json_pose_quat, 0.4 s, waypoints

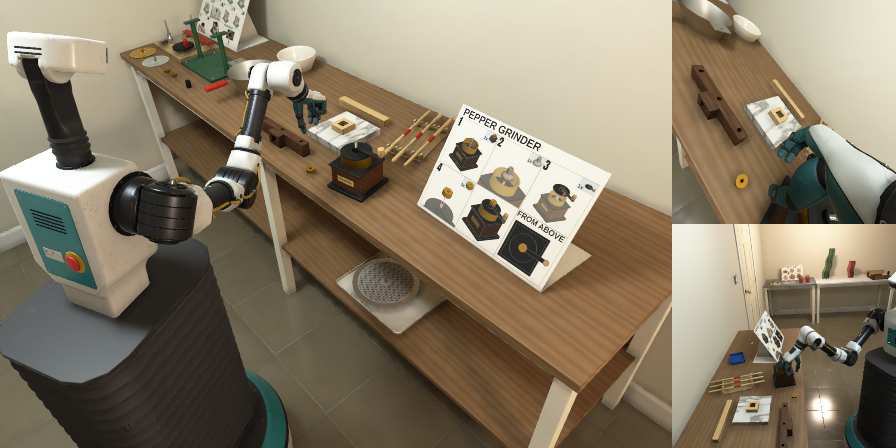R 676 -143 175, 0 0 -100, 100 -5 0, 38, tips 15 20 125, 24 73 125, 6 73 126, -10 41 65, -22 39 59. Base. Camera -468 -807 909, 67 36 -65, 41 -91 -7
{"arm": {"position": [0.676, -0.143, 0.175], "rotation": [0.000, -0.724, -0.690, 0.000], "gripper": 0.038, "thumb": [0.015, 0.020, 0.125], "index": [0.024, 0.073, 0.125], "middle": [0.006, 0.073, 0.126], "ring": [-0.010, 0.041, 0.065], "little": [-0.022, 0.039, 0.059]}, "base": [0.000, 0.000, 0.000]}

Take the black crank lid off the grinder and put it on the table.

{"arm": {"position": [0.665, -0.297, 0.192], "rotation": [0.002, -0.724, -0.690, 0.000], "index": [0.023, 0.073, 0.125], "ring": [-0.010, 0.040, 0.065], "little": [-0.022, 0.040, 0.059]}}
